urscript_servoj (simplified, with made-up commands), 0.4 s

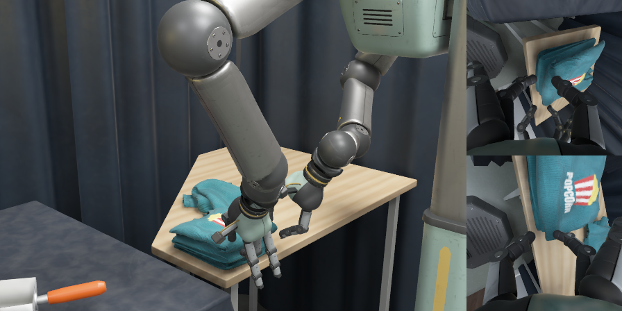R joints 36 0 -123 95 28 -88 99, 255 133 828, 54 11 -84, 84 -6 53, 29, tips 0 -24 145, 23 103 129, 0 22 146, -23 102 129. L joints 11 73 -98 117 30 -21 -112, 259 266 824, 51 -32 -80, 84 -4 55, 23, tips 0 21 145, 23 -97 134, 0 -19 146, -23 -99 133. Torso joints 894. Base. Camera -459 1121 1353, 62 -73 -29, -76 -65 1
right: servoj([0.6241, 0.0010, -2.1482, 1.6607, 0.4920, -1.5280, 1.7200])
right: rq_move(196)
right: set_thumb([0.000, -0.024, 0.145])
right: set_index([0.023, 0.103, 0.129])
right: set_middle([0.000, 0.022, 0.146])
right: set_ring([-0.023, 0.102, 0.129])
left: servoj([0.1907, 1.2778, -1.7036, 2.0484, 0.5298, -0.3663, -1.9522])
left: rq_move(208)
left: set_thumb([0.000, 0.021, 0.145])
left: set_index([0.023, -0.097, 0.134])
left: set_middle([0.000, -0.019, 0.146])
left: set_ring([-0.023, -0.099, 0.133])
set_torso([0.894])
set_base([0.000, 0.000, 0.0000])

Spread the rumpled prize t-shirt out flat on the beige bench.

right: servoj([0.5372, 0.0952, -1.9311, 1.7953, 0.4234, -1.5885, 1.5594])
right: rq_move(198)
right: set_thumb([0.000, -0.025, 0.145])
right: set_index([0.023, 0.103, 0.130])
right: set_ring([-0.023, 0.102, 0.130])
left: servoj([0.2675, 1.3873, -1.6612, 2.1915, 0.2993, -0.4603, -1.8209])
left: rq_move(199)
left: set_thumb([0.000, 0.023, 0.145])
left: set_index([0.023, -0.101, 0.131])
left: set_middle([0.000, -0.022, 0.147])
left: set_ring([-0.023, -0.102, 0.129])
set_base([0.000, 0.000, 0.0003])
